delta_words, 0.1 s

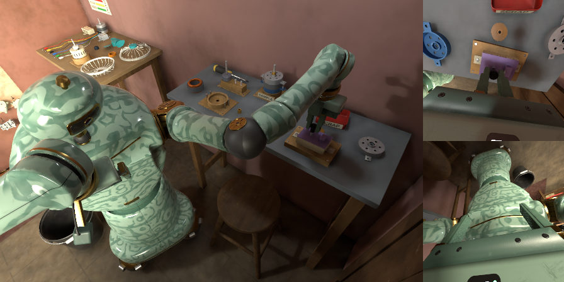R -281 407 266, -26 86 45, -87 0 -49, 110. L 266 521 519, 1 100 0, 75 -1 -67, 18. Base. Camera 610, -7 73 68, 100 10 0

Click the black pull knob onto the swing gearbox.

R right 1 L right 1 down 8 tipaway 0 close 18 B500500500
